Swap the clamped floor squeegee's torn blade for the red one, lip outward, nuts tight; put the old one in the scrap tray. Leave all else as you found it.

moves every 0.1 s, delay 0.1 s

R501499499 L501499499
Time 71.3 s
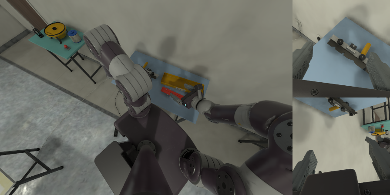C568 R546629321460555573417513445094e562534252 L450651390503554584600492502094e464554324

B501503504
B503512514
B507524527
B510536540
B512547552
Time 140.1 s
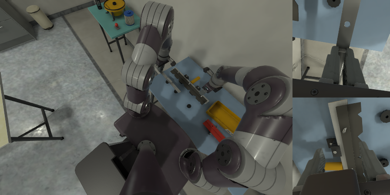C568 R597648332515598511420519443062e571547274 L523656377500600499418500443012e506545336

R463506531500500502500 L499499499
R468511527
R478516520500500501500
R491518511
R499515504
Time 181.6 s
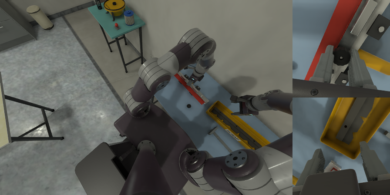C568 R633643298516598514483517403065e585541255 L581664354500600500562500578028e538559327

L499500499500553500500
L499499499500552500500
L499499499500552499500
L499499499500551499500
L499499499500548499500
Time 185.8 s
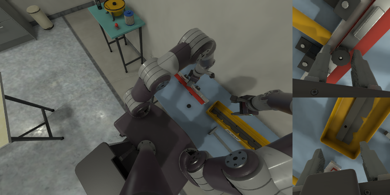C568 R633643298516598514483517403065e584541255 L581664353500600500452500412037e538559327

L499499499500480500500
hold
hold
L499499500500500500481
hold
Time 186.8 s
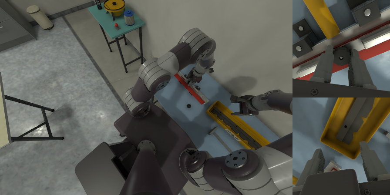C568 R633643298516598514483517403065e584541255 L581664354500600500490500400028e538559327

L499500499500553500500
L499500499500553500500
L499500499500554500500
L499500499500553500500
L499500499500553500500
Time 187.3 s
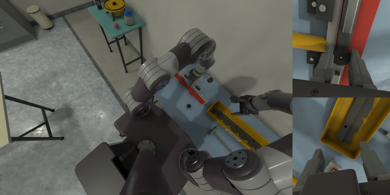C568 R633643298516598514483517403065e584541255 L581664354500600500418500442028e538559327

L499500499500553500500
L499500499500554500500
L499500499500553500500
L499500499501553500500
L499500499501553500500
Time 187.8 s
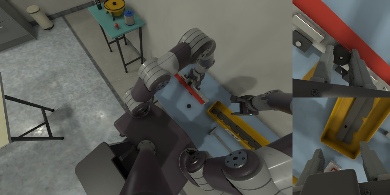C568 R633643298516598514483517403065e584541255 L581664354500600500412500548028e538559327

L499500499500554500500
L499500499500554500500
L499500499501553500500
L499500499501554500500
L499500499501554500500
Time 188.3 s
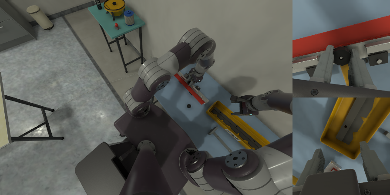C568 R633643298516598514483517403065e584541255 L581664354500600500493500600028e538559327

L499500499501553500500
L499500499501553500500
L499500499501553500500
L499500499501553500500
L499500499500554499500
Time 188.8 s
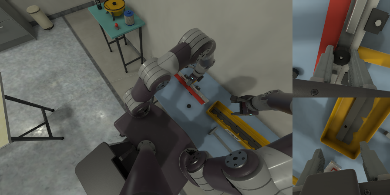C568 R633643298516598514483517403065e584541255 L581664354500600500580501559028e538559327

L499500499500553499500
L499500499500553499500
L499500499500553499500
L499500499500541499500
L499500499500520499500
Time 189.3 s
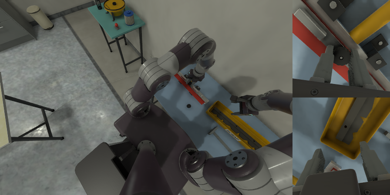C568 R633643298516598514483517403065e584541255 L581664354500600500593500464028e538559327

hold
hold
L499499499500500500510
L499499499500500500509
hold
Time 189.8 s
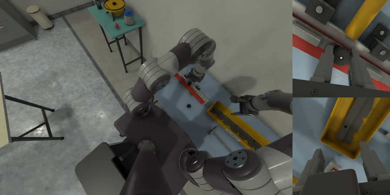C568 R633643298516598514483517403065e584541255 L581664354500600500585500447037e538559327

hold
L500499500500496499500
L500500500500478500500
L499500499500459500500
L499499499500450500500
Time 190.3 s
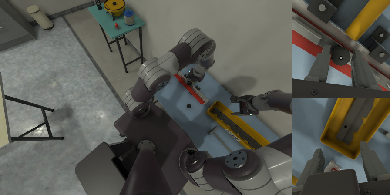C568 R633643298516598514483517403065e584541255 L581665354500600500592500460037e538559327

L499498500500448500500
L499499500500448500500
L499499500500448500500
L499499499500449500500
L499499499500448500500
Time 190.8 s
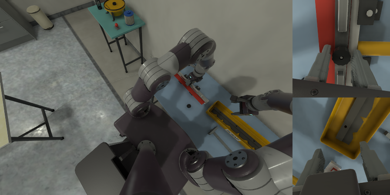C568 R633643298516598514483517403065e584541255 L581664354500600500585500553037e538559327

L499500499500448500500
L499500500500448500500
L499499500500448500500
L499499500500449499500
L500499500500448499500
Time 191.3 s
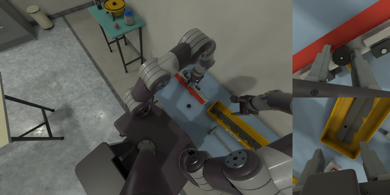C568 R633643298516598514483517403065e584541255 L581665354499600500503500600037e538559327

L499499499500447500500
L499499499499449500500
L499499499499449500500
L499499500500448500500
L499499500500448500500
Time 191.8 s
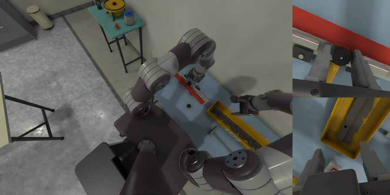C568 R633643298516598514483517403065e584541255 L581664354500600500425500566037e538559327

L499499499500448500500
L499499499500448500500
L500499500500448499500
L500499500500448499500
L499499499500448500500
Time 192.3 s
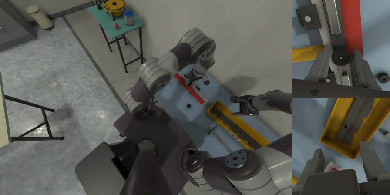C568 R633643298516598514483517403065e584541255 L581664354500600500406500465037e538559327

L499499499500452500500
L499500500500470500500
L499500500500489500500
hold
L499499499500500500481
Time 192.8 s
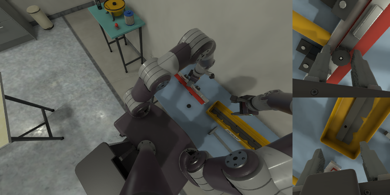C568 R633643298516598514483517403065e584541255 L581665354500600500448500415037e538559327

hold
hold
hold
L499499499500504500500
L499499499500522500500
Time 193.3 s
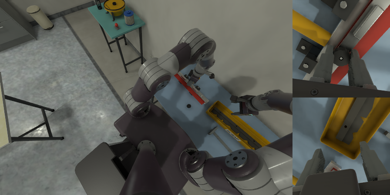C568 R633643298516598514483517403065e584541255 L581665353500600500448500414028e538559327

L499499499500542500500
L499499499500550500500
L499499499500551500500
L499499499500552500500
L499499500500552500500
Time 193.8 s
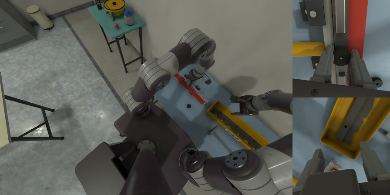C568 R633643298516598514483517403065e584541255 L581665353500600500405500470028e538559327

L499499500500552500500
L499499500500552500500
L499499499500552500500
L500499499500552500500
L500499499500551500500
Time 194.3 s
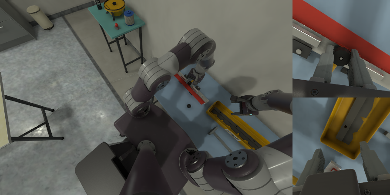C568 R633643298516598514483517403065e584541255 L581665354500600500422500563028e538559327

L500499499500551499500
L500499499500552499500
L500499499500552500500
L500499499500552500500
L500499499500550500500
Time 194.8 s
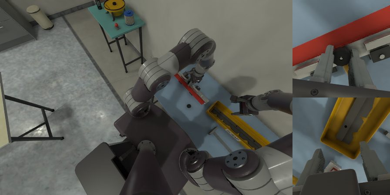C568 R633643298516598514483517403065e585541255 L581665354500600500508500600028e539559327

L500499499500542500500
L500499499500533500500
L500499499500529500500
L500499499500528500500
L500499499500529500500
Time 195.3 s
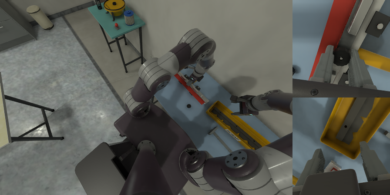C568 R633643298516598514483517403065e585541255 L581665354500600500573500569028e539559327

L500499499500528499500
L500499499500518499500
L499499499
L499499499500503500500
hold
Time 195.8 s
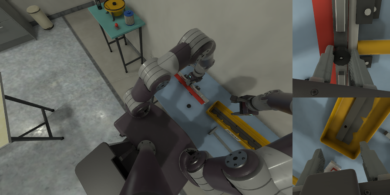C568 R633643298516598514483517403065e584541255 L581665354500600500592500540029e538559327

hold
L499499499500515500500
L499499499500527500500
L499499500500532500500
L499499500500533500500
